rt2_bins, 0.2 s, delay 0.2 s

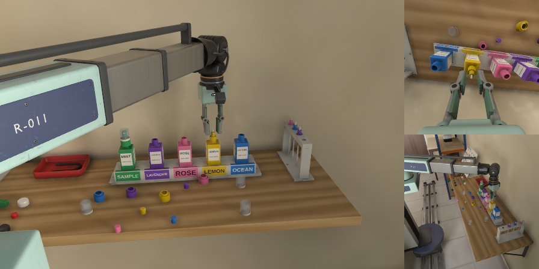R 701 -399 152, 0 0 -100, -17 98 0, 24. Camera -198 -315 530, 91 -5 -40, -7 -100 -3

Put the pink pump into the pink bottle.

0 135 107 133 128 128 176 192
